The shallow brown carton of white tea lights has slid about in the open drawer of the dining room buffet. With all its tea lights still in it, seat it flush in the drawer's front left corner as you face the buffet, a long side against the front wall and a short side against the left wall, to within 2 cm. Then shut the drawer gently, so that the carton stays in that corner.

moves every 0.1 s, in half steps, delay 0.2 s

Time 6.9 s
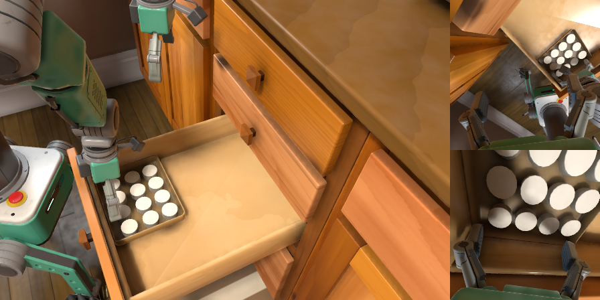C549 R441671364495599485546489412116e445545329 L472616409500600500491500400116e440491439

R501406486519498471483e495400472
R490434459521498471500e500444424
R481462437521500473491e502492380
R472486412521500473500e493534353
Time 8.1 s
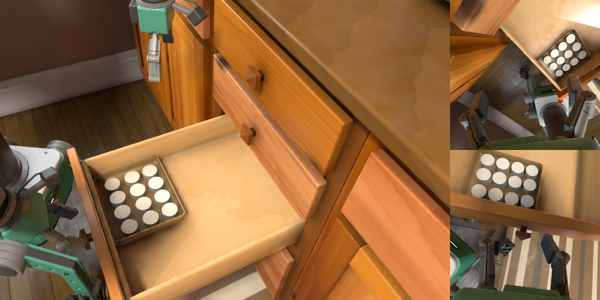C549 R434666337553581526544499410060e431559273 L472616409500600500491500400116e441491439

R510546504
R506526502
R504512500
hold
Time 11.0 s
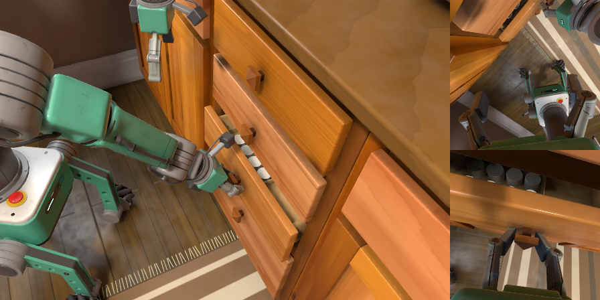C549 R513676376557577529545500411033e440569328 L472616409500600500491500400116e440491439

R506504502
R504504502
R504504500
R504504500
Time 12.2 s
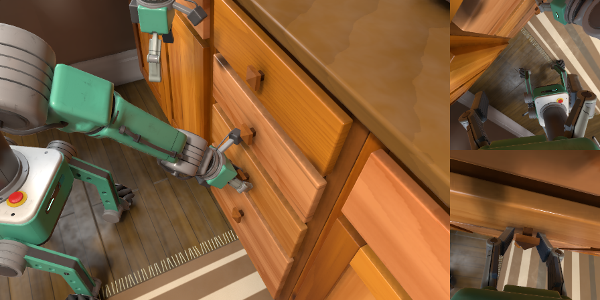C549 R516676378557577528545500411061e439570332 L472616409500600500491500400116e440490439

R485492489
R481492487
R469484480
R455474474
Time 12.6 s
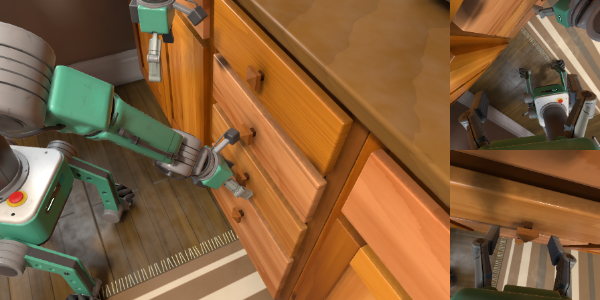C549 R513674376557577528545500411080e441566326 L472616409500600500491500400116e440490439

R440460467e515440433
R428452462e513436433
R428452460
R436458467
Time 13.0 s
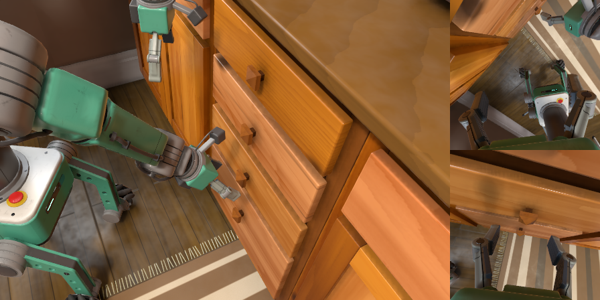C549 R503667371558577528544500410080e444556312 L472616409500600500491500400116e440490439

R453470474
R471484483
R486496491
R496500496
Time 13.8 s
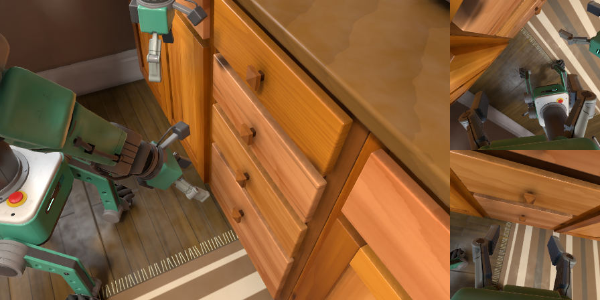C549 R490658365557577529545500411080e444547304 L472616409500600500491500400116e440491439

hold
hold
hold
hold
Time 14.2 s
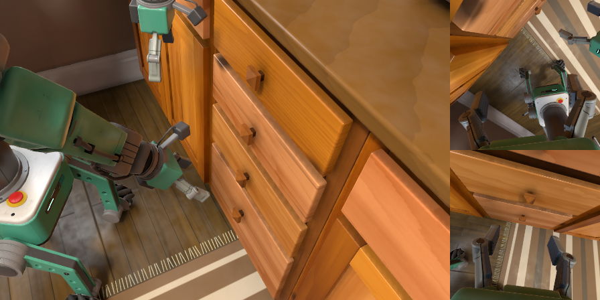C549 R490658364557577529545500411080e444547304 L472616409500600500491500400116e440490439

hold
hold
hold
hold
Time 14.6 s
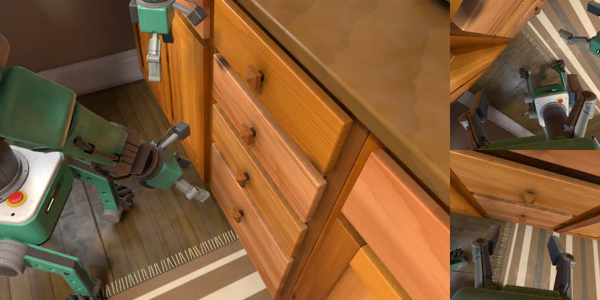C549 R490658364557577529545500411080e444547304 L472616409500600500491500400116e440490439

done
